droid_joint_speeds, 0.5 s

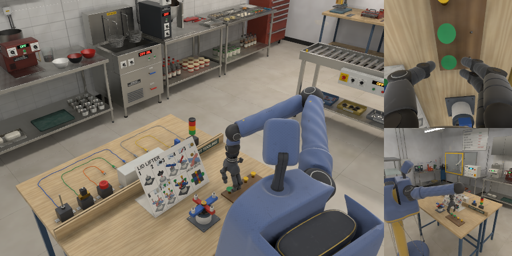R joints 111 48 -123 125 -68 1 -18, 611 -268 75, 1 0 -100, -100 -3 -1, 57, tips 0 -41 177, 15 39 178, -15 39 178. Torso joints 729. Base. Camera -509 672 1372, 72 -44 -53, -53 -85 -1

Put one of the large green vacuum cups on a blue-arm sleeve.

[-0.10, -0.01, -0.02, -0.04, 0.05, -0.09, -0.05, 0.72, 0.000, 0.017, 0.000, 0.000, -0.016, 0.000, 0.000, -0.016, 0.000, 0.000, 0.000, 0.000, 0.000]
